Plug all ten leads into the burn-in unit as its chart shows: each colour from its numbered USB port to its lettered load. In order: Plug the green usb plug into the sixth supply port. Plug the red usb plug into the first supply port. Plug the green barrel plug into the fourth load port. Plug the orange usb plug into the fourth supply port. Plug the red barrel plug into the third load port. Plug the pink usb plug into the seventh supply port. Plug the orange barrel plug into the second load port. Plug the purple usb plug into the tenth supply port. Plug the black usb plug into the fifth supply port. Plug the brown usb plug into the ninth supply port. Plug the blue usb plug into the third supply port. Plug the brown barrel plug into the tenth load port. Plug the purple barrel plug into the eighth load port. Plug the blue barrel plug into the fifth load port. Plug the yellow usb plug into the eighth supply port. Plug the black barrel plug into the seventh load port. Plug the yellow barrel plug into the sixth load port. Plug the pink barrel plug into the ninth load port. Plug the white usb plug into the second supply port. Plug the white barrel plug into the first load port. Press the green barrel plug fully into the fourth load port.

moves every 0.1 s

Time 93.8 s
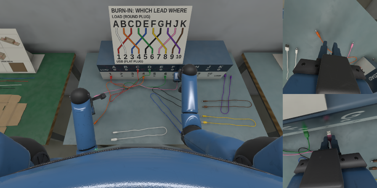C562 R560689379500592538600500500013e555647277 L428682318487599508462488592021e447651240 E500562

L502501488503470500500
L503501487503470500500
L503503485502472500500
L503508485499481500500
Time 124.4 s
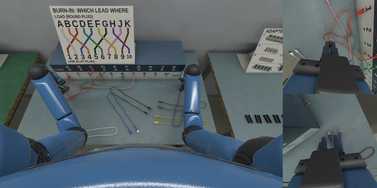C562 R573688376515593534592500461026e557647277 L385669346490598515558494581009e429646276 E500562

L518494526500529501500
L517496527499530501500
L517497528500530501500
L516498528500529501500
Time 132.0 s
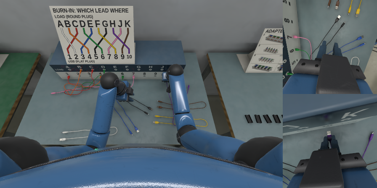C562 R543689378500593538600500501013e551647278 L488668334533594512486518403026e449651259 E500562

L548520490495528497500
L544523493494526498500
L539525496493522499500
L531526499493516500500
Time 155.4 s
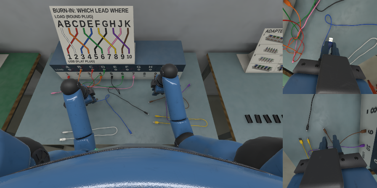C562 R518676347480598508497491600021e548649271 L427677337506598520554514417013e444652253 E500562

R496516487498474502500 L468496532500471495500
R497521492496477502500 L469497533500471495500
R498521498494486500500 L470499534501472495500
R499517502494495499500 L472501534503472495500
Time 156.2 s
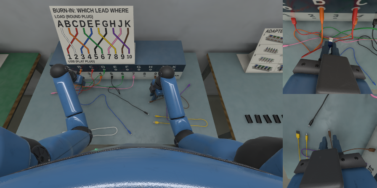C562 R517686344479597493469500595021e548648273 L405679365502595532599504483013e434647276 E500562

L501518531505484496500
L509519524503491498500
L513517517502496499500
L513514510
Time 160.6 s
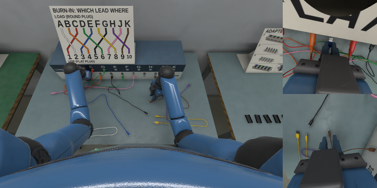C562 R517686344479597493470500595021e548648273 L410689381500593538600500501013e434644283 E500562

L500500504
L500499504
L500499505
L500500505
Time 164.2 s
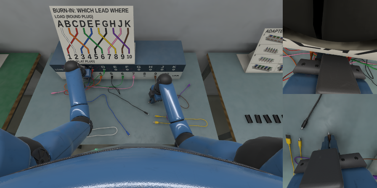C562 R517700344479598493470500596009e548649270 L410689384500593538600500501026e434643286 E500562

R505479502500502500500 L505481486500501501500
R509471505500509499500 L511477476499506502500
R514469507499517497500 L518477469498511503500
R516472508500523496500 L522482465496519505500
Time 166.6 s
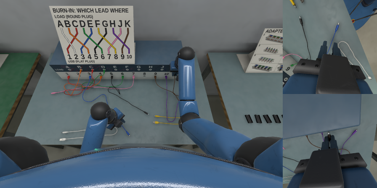C562 R552672380500597525600500500009e553641290 L473680300521598506430519431021e439649224 E500562

L520514476495512500500
L514516483493506501500
L509515490491502502500
L505508496494501502500
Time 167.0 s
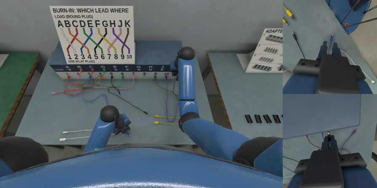C562 R552672380500597525600500500009e553641290 L479686293519598494424510436021e436649226 E500562

hold
L500500500
hold
hold
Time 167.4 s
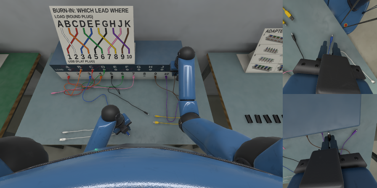C562 R552672380500597525600500500009e553641290 L479687293518598493424510436021e436649227 E500562

hold
R500500501
R500501502
R500500504
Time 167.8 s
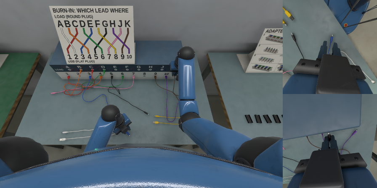C562 R552673381500597524600500500009e553641290 L479687293518598493424510436021e436649226 E500562

R499500504
R499500504
R500499505
R501499505
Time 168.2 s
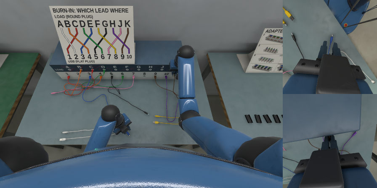C562 R552672383500597524600500500009e553640292 L479687293518598493424510436021e436649227 E500562

R500500506
R500500506 L500500500
R500500507
R500500509
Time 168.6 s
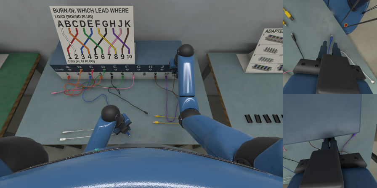C562 R552672385500597524600500500009e553639295 L479687293518598493424510436021e436649227 E500562

R500500510
R500500507
R500500503
R500500501
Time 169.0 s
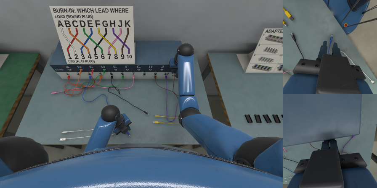C562 R552672385500597524600500500009e553639295 L479687293518598493424510436021e436649227 E500562

R500500498
R499500496
hold
hold
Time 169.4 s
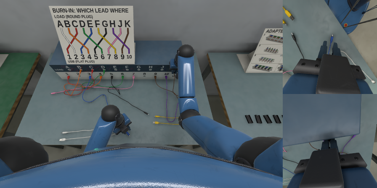C562 R552673384500597525600500500009e553640293 L479687293518598493424510436021e436649226 E500562

R500499499500500500500
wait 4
R500499499
hold
hold
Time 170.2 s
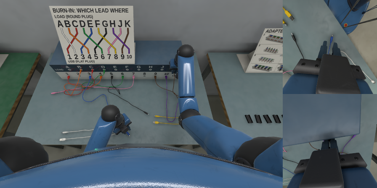C562 R552673385500597525600500500009e553640293 L479687293518598493424510436021e436649226 E500562

hold
R500499499500500500515
R500499499500500500512
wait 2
R500500500
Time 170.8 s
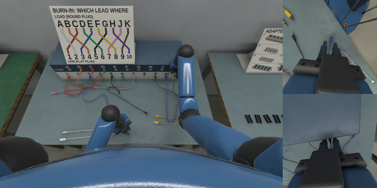C562 R552672384500597525600500500020e553640293 L479687293518598493424510436021e436649226 E500562

hold
R501498497
R503491487499500500500
R508486478498503501500
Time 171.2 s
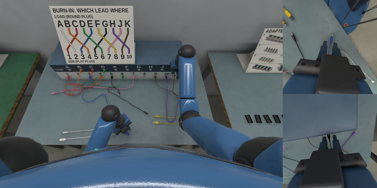C562 R553670381500597524600500500021e553640292 L479687293518598493424510436021e436649226 E500562

R519487474498512501500
R530493476498521501500
R538503482498527500500
R541512490498530500500
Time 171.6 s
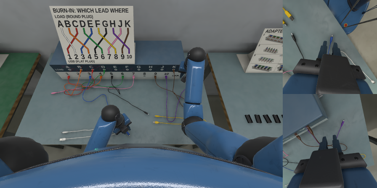C562 R565668373506597522596501472021e556643287 L479687293518598493424510436021e436649227 E500562

R539521496499531500500
R535525500500529499500
R528527504500525499500
R519526506501519499500
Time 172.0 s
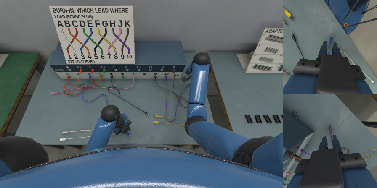C562 R581680373515598516573500432021e560643287 L479687293518598493424510436021e436649226 E500562

R511523506501511499500
R505518505
R501509503
R500502501500500500500
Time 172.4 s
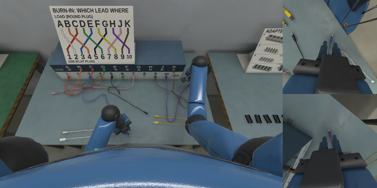C562 R583686374516597515569500427021e560643287 L479687293518598493424510436021e436649226 E500562

hold
hold
hold
R499511500500499500500
R499522501500498500500
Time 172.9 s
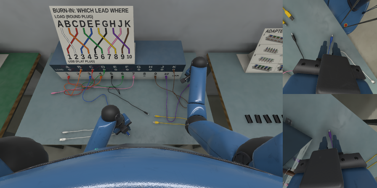C562 R583690374516598515569500428021e560643287 L479687293518598493424510436021e436649226 E500562

R499524500500498500500
R499521500
R500516500
R500511500
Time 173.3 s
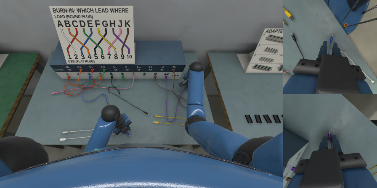C562 R583698375516597516570500429021e560643287 L479687293518598493424510436021e436649226 E500562

R500507500
R500505499
R500503500
R500501500
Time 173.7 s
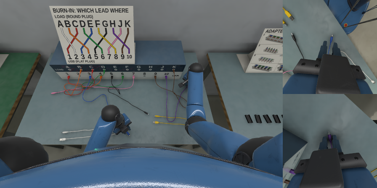C562 R583700375516597516570500429021e560643287 L479687293518598493424510436021e436649227 E500562

hold
R500501500500499500479
hold
hold
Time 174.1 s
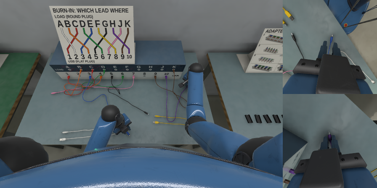C562 R583700375516597516571500429009e560643287 L479687293518598493424510436021e436649227 E500562

hold
hold
hold
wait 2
R499490497 L500499499
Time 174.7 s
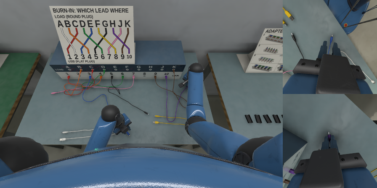C562 R583700375516597516571500429008e560643287 L479687293518598493424510436021e436649227 E500562

R497479493 L500498499499499499500
R492469490500498500500
R486463488499495500500
R479461486499491500500
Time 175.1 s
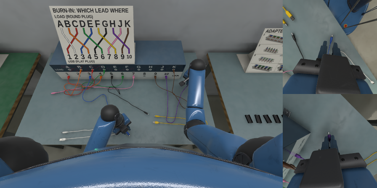C562 R578685370515597517575500433008e559645283 L479686293519598492425510435021e436649226 E500562

R472461486499488501500
R467464487499487501500
R463467488500486500500
R459471490503486500500
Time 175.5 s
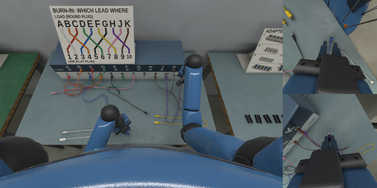C562 R563670364511597520586501450008e555646280 L479686293519598492425510435021e436649226 E500562

R457474491506486500500
R455478493506485501500
R453481496505486501500
R451486499503486501500
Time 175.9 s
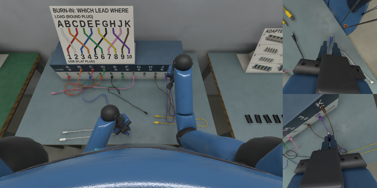C562 R546661362506595530594504467008e550647277 L479686293519598492425510435021e436649226 E500562

R450491503501486500500 L500500500
R451498509499486500500
R453504515497486499500
R460512521495487498500
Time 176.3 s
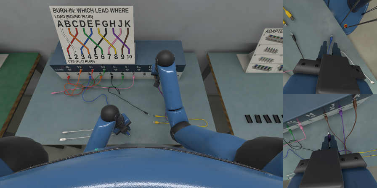C562 R522661366501596528599502490008e543645282 L479686293519598492425510435021e436649226 E500562

R470518524494489498500
R481520525496492499500
R489519524498495500500
R495516520
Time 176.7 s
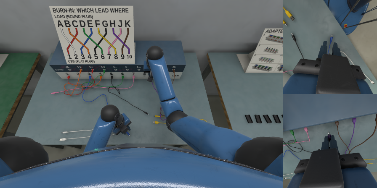C562 R514669375500598522600500501008e539639291 L479686292519598492425510435021e436649226 E500562

R499513515
R501508508
hold
hold
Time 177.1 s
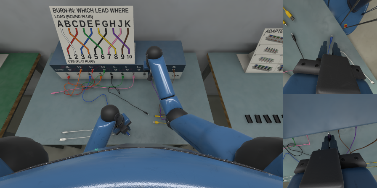C562 R514672380499597523600500501008e538638294 L479686293519598492425510435021e436649226 E500562

hold
hold
R500500501
R500500504
R501499505500500499500
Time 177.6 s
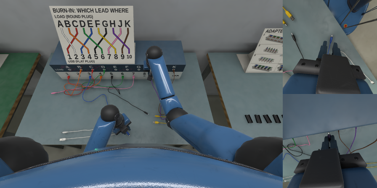C562 R514672380499597523600500501008e538638294 L479686293519598492425510435021e436649226 E500562

R501499505
R500500504
R500500504
R500499505
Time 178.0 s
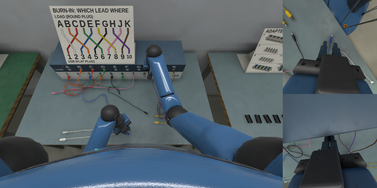C562 R514672382500598522600499501008e538636296 L479686293519598492425510435021e436649226 E500562

R500499506
R500499507
R500499507
R500499508
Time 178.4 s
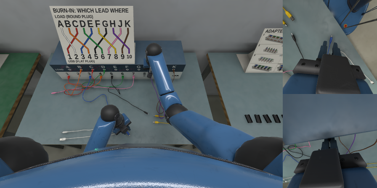C562 R514672384500598521600499501008e538635298 L479686293519598493425510435021e436649227 E500562

R500499510
hold
R500499503
R500499501
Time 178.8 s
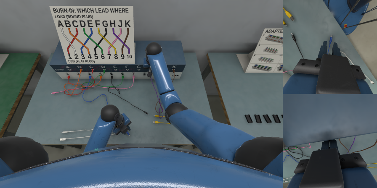C562 R514672385500598521600499501008e537635299 L479686293519598493425510435021e436649227 E500562

R500499498
R500499497
R500499496
hold
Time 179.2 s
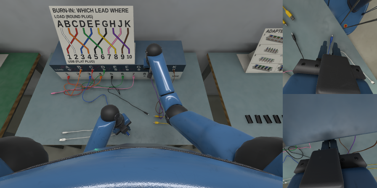C562 R514672384500597523600500501008e538636296 L479686292519598492425510435021e436649226 E500562

hold
L500511498497501502500
L500522497494502504500
L501524497494502503500
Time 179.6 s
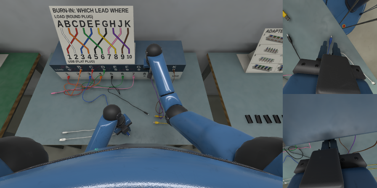C562 R514672384500597523600500501008e538636296 L479691292516598487423505436021e437649228 E500562

L501521497495501502500
L500516497
L500510498
L500507499
